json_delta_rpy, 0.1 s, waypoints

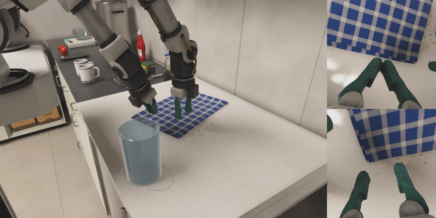R 499 -165 82, 0 0 -100, 93 38 0, 40. L 422 -96 82, 41 14 -90, 33 -95 0, 0. Camera 148 -701 430, 41 79 -47, 87 -48 -5

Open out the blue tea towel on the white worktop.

{"right": {"position": {"x": -0.7, "y": -0.5, "z": -46.3}, "rotation": {"roll": 0.0, "pitch": -0.3, "yaw": -0.2}}, "left": {"position": {"x": 12.2, "y": 3.5, "z": -48.2}, "rotation": {"roll": 1.5, "pitch": -4.0, "yaw": 0.0}}}
